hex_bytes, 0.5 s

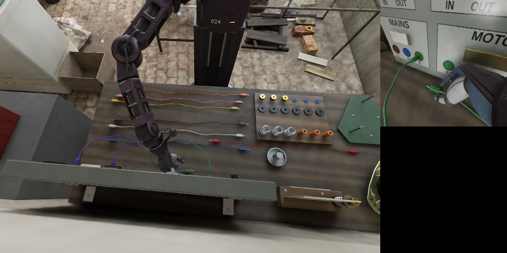R -52 701 106, 57 82 -1, -2 0 -100, 11, tips 12 23 105, 13 56 106, 5 37 62, -8 34 55, -18 33 50. Base. Camera 739, -2 93 36, 100 3 0

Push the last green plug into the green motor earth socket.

7B888C95B7E57F280AFF17FE8597FF8027AA801800800800800800800800800800800800800
